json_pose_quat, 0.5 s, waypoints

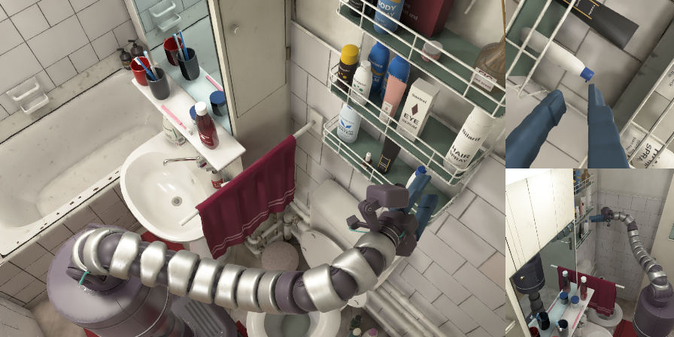R 738 -480 320, 96 20 -20, 1 67 74, 40. Camera 154 -652 1269, 28 43 -86, 76 -64 -7
{"arm": {"position": [0.738, -0.480, 0.320], "rotation": [0.546, 0.247, 0.734, 0.320], "gripper": 0.040}}

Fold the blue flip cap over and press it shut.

{"arm": {"position": [0.669, -0.496, 0.317], "rotation": [0.548, 0.119, 0.798, 0.222]}}
